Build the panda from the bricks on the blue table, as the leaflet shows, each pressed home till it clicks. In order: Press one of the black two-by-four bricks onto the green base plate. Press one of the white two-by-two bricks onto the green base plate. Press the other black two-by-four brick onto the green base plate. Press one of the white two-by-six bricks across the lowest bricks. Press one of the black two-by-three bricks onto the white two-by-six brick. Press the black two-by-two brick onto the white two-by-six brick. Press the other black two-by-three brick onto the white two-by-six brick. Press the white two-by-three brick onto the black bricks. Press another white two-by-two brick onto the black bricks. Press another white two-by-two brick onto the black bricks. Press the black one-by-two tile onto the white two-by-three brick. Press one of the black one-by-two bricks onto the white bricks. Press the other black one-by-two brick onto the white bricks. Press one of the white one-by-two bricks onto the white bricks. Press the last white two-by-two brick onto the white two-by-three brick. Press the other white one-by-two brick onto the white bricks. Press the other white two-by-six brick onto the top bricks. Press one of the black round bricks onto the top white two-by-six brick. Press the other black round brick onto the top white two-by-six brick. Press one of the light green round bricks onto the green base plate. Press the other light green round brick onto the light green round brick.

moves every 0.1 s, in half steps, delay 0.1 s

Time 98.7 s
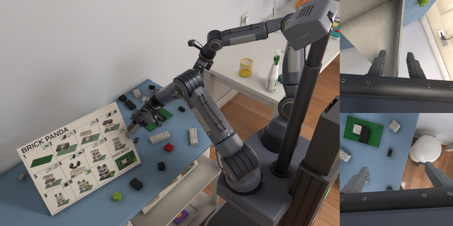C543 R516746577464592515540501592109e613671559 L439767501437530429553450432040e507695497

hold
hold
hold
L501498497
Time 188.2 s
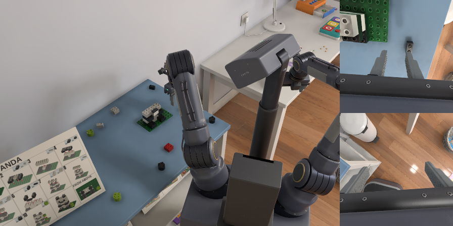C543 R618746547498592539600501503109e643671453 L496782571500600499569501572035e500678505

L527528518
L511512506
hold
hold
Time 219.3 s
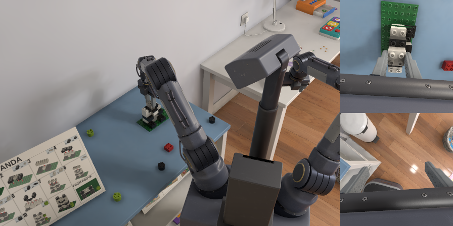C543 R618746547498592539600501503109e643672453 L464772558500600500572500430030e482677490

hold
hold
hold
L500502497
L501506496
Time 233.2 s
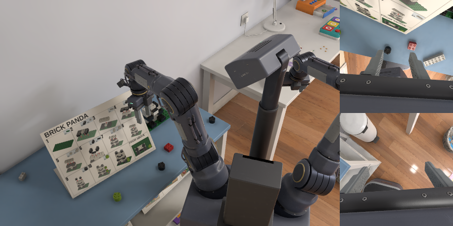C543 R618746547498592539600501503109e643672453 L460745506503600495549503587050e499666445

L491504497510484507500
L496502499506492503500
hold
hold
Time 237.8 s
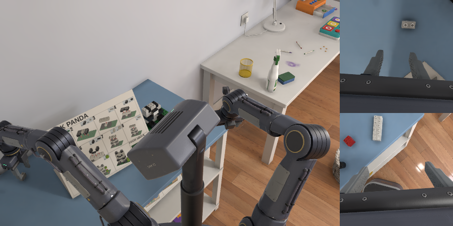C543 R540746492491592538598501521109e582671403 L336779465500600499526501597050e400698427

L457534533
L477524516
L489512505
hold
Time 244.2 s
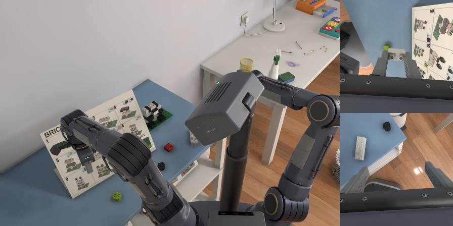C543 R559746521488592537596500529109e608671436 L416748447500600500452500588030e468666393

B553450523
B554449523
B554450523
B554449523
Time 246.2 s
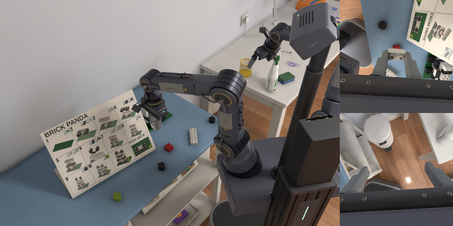C543 R597746601480592534587501549109e663671529 L473748497500600500434500575030e535666456

hold
hold
L503500501
L500502515
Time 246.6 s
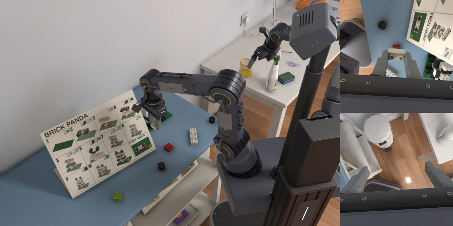C543 R597746601480592534587501549109e663671529 L473748498500600500434500575030e535666456

L501506535
L501512565500498500500
L501518590
L499522611500496500500
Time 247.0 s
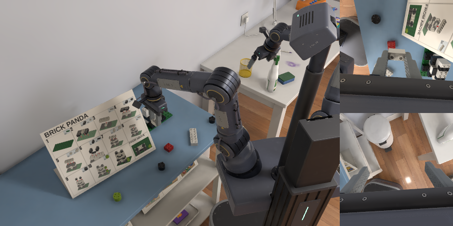C543 R597746601480592534587501549109e663671529 L473750508500600500433500575030e531666459

L500524621
L501524625503496501500
L501524625
L500526628503496501500
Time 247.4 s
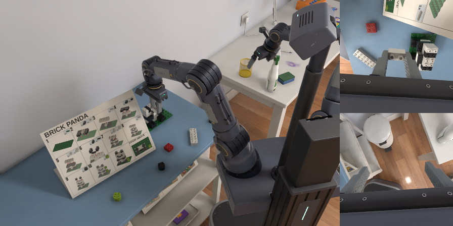C543 R597746601480592534587501549109e663671529 L473756533500600499431501573030e519668473

L499526624
L500528613503496501500
L501528596
L501524565
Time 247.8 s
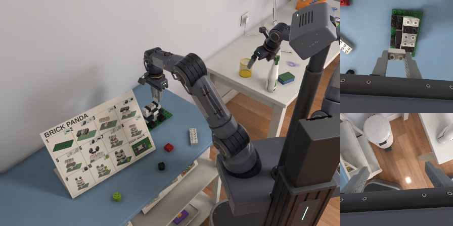C543 R597746601480592534587501549109e663671529 L472763560500600500429500571030e507676495

L501520537
L500510515
hold
hold
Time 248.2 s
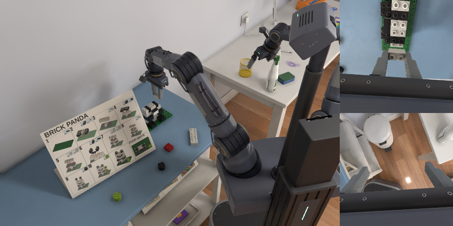C543 R597746601480592534587501549109e663671529 L472765566500600500429499571030e506678500

hold
L499514496500498500500
L499530496
L499534496
L499526498
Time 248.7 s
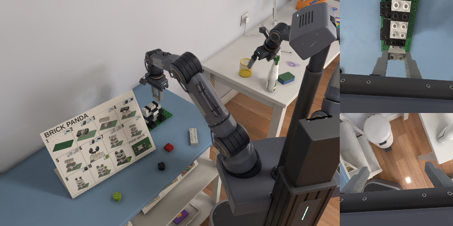C543 R597746601480592534587501549109e663671529 L472770566500600500429500570030e505679501

L501520497500500500500
L501518497
L499512498
L500506500
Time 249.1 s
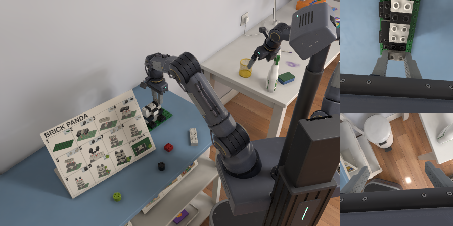C543 R597746601480592534587501549109e663671529 L472774565500600500429500570030e504680502

L501500497
L503500497
hold
L502500499
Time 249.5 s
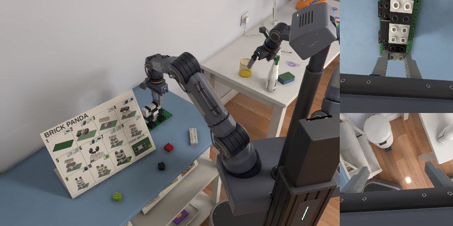C543 R597746601480592534587501549109e663671529 L472775565500600500429500570030e504680503

L500506500
L500512500
L502512499
hold
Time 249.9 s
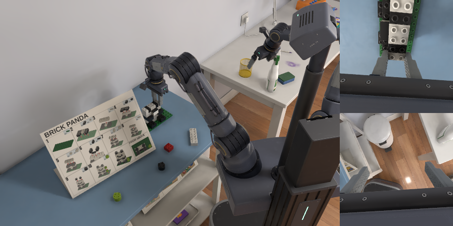C543 R597746601480592534587501549109e663671529 L472776565500600500429500570030e504681503

hold
L501502497
L501498497500500500510
hold
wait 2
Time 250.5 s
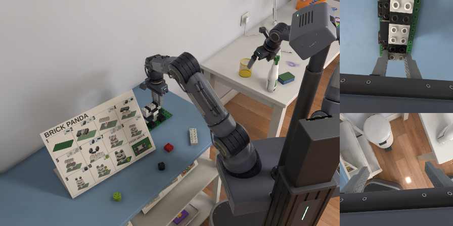C543 R597746601480592533587501549109e663671529 L472776565500600500429500570030e504681503

hold
hold
L502496499
L502484499
L501470497498500501500
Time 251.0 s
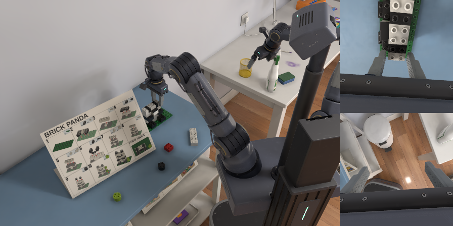C543 R597746601480592534587501549109e663671529 L472776565500600500429500570040e504681503

L499456490491502505500
L494454481480508508500
L490456468466514513500
L485462452457516516500
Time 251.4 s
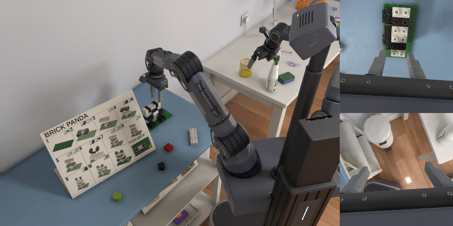C543 R597746601480592534587501549109e663671529 L471767563496599490431504573040e506679503

L480464443450518520500
L479468440450518520500
L478470436448520521500e505508524
L477470434448520521500
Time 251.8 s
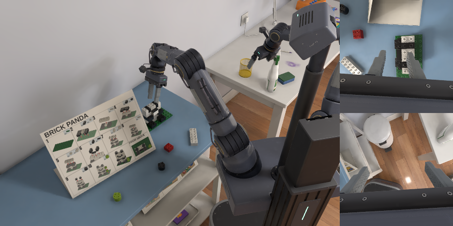C543 R597746601480592534587501549109e663671529 L467760551480589459439522577040e508680508

L478474436448520521500
L481476445450518520500
L482480449453516519500
L484486457463514516500
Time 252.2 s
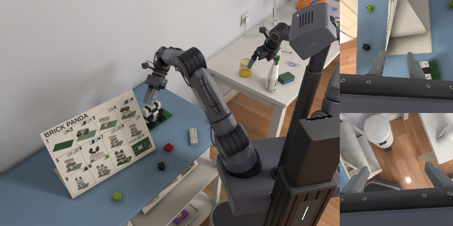C543 R597746601480592534587501549109e663671529 L462755539461565434445541573040e510681512

L490496469474510510500
L495502483483506507500
L500502492
L501500496
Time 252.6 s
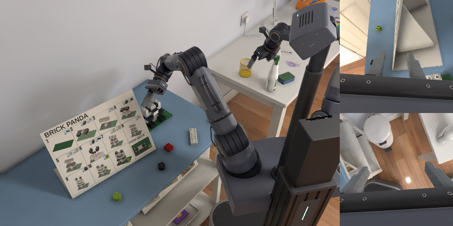C543 R597746601480592534587501549109e663671529 L460755534453550427447550569040e511682515

L501498497500500500500
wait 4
L501500497
hold
hold
hold
L495504491
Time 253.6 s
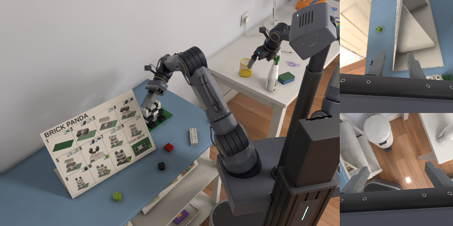C543 R597746601480592534587501549109e663671529 L460755534453550427447550568040e511682515

L490510482
L485516471
L481520466
L479522465
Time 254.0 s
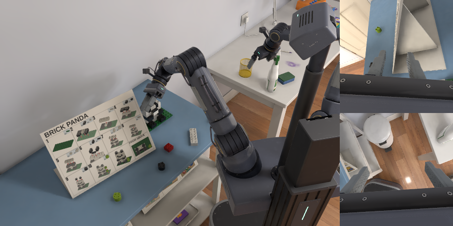C543 R597746601480592534587501549109e663671529 L457757530453550427447550568040e510682514

L479522467
L485516471
L489510478
L496504489
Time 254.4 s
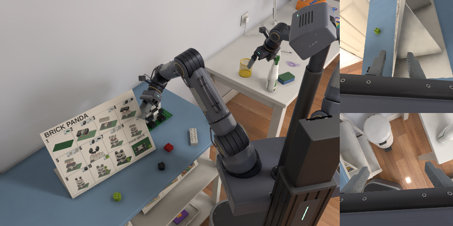C543 R597746601480592534587501549109e663671529 L453762523453550427447550568040e508682512

hold
hold
L502498499500500500460
hold
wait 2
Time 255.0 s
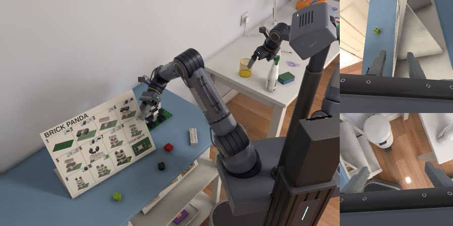C543 R597746601480592534587501549109e663671529 L453762523453550427447550568040e508682512

hold
hold
hold
hold
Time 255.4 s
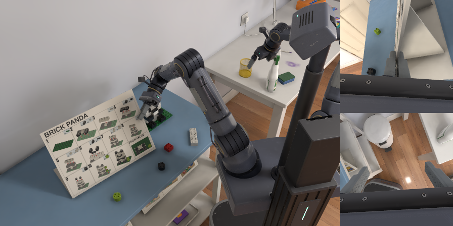C543 R597746601480592534587501549109e663671529 L453762523453549427447550568003e508682512

L499500496
L490498488
L480498477
L467496460
L457496449
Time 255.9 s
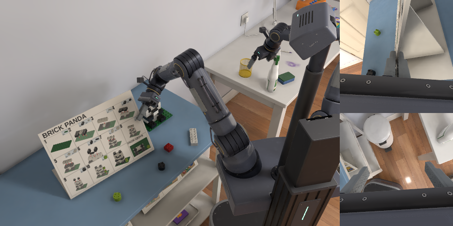C543 R597746601480592533587501549109e663671529 L451762521453549427447550568003e507682511

L448498441
L447498439
L451498444
L457498450
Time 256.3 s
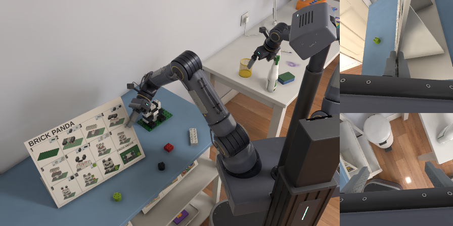C543 R597746601480592534587501549109e663671529 L440762509452549427447550568003e505681506

L470500463
L482502474
L492500488
L498500494502500499537
